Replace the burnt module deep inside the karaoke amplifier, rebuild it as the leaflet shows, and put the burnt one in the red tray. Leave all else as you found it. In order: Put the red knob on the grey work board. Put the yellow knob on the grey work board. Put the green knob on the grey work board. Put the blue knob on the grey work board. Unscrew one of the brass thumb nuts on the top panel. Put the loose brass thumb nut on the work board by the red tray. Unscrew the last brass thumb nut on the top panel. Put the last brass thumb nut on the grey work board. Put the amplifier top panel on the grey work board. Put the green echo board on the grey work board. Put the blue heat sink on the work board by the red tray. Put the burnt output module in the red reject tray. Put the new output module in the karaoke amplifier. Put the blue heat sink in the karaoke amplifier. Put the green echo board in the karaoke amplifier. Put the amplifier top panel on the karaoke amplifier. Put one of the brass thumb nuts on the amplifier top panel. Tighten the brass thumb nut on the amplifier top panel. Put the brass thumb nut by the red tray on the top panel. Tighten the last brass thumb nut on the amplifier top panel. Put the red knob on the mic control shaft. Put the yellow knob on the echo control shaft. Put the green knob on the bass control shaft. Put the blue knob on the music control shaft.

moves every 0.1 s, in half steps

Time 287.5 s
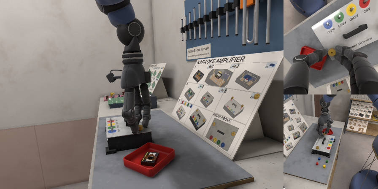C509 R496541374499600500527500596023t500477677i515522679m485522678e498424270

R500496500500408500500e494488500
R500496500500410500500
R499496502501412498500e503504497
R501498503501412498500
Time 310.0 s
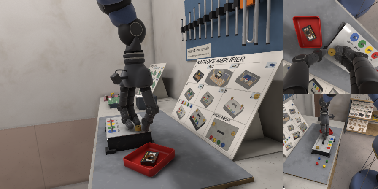C509 R497541374500600500423500564025t500476677i515523678m485523678e496421271

R499496504500406500500t500502500i500499500e492488506
R499496504501408498500t500506500i500495500m500495500
R497496503501408498500
R497498501498422499500t500506500i500495500m500495500e494490506
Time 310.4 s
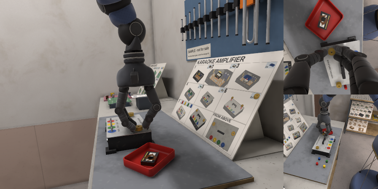C509 R497541375500600500400500499016t500481677i515519678m485519678e494418272

R497498501500458500500t500501500i500495500m500495500
Rt500502499i500499500m500499500
Rt500506497i500496498m500497498
Rt500510496i500494497m500495498
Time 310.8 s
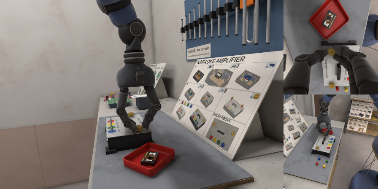C509 R497541375500600500401500488015t500481677i515518678m485518678e493417272

R497498501498514499500
R498498499498548499500
R496498499500574500500i500496499m500494498e509514492
R496498499500584500500t500509497i500495499m500493498
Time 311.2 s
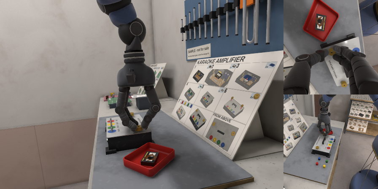C509 R497541375500600500404500528009t500484676i515515677m485517677e494419272

R496498499500586500500t500506498i500497499m500495498e511516493
R496500499500586500500t500502499i500501500m500499499
R494502498500586500500t500501500e511518493
R496504501500586500500t500501500i500501501m500499500
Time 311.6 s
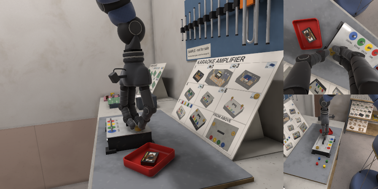C509 R497540374500600500434500576006t500486675i515513676m485517677e496421270

R496502501500586500500
R497502503500586500500e512518495
R499502504500586500500
R499502504500586500500t500502500m500496499e509516497
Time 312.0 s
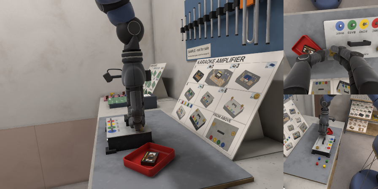C509 R496540374499600500502500600006t500485675i515508675m485519678e498424270

R499502502500586500500
R497502501500586500500i500502500e509518497
R497504501500586500500
R499504502500586500500e509516497
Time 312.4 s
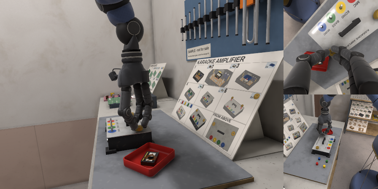C509 R495541375499600500562500579005t500486676i515509675m485518678e499427269

R499502502500574500500
R497498501500500500500t500503499i500505503m500495499
hold
hold
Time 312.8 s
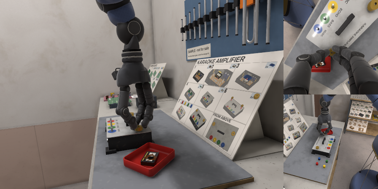C509 R496540375499600500568501573007t500486676i515512677m485517678e500428269

Ri500500499
hold
Ri500499500
Rt500501500i500500501m500498500
R498498499499500497500t500499500i500501501m500501500
Rt500498500i500502500m500502500
R497498501t500497500i500504500m500503500
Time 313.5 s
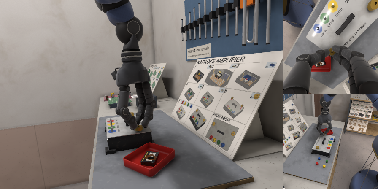C509 R496540375500600500568500573008t500485676i515513677m485518678e500427270

Rt500496500i500505500m500504500
Rt500492500i500508500m500506500
R496492501t500493501i500506501m500502500
R496480501t500498501i500501501m500499500
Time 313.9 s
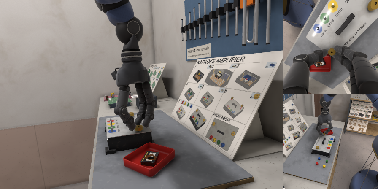C509 R495540375500600500568500573022t500478676i515520677m485523678e499427270

R494470511501490498500t500501500i500499500e491484503
R492466527501476498500t500506499i500496499m500496499e490476520
R482474549500460500500t500501500i500499500m500499500e492478544
R478486571500440500500t500505499i500496499m500496499e498482566
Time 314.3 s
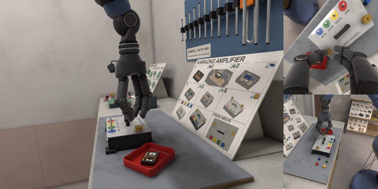C509 R494534381500600500554500584016t500481676i515518677m485520678e497422275

R475494580500426500500t500499500i500501500m500501500e498484579
R475496580500420500500t500499501i500501501m500499501e494484580
R474498576500418500500i500502501m500500501e491486575
R475498572502418501500e490486570
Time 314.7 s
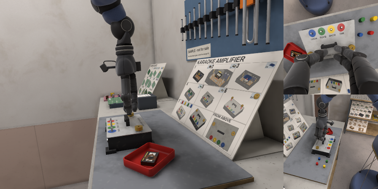C509 R489533398500600499497501600017t500480677i515519678m485520678e495417293

R478498571503418499500e487486567
R478498571503418499500e485486567
R476498570502418501500e483488568
R476500570500416500500e480488569
